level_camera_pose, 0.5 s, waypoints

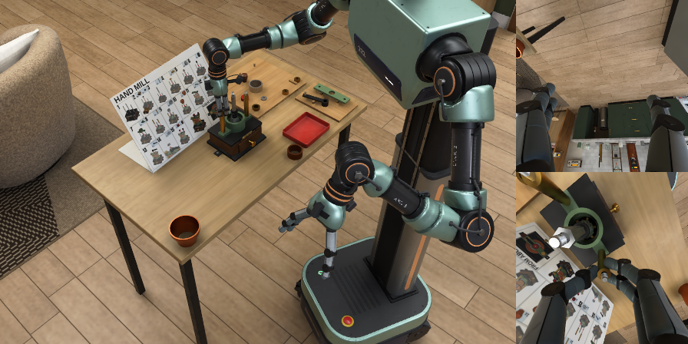R -153 1202 1424, 0 100 -4, 30 -4 -95, 5, tips 0 -12 144, 12 11 146, -12 9 146. L 85 971 681, -38 89 -24, 52 0 -85, 126, tips 0 75 145, 12 -74 147, -12 -74 147. Base. Camera 1382, -2 73 69, 100 2 0
R462800606500600496530496405005t500500500i500500500m500500500 L521743420462589476552500415126t500500500i500500500m500500500 B500500500

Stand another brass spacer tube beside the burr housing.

R462802606500600496530496405000t500502499i500499499m500499500
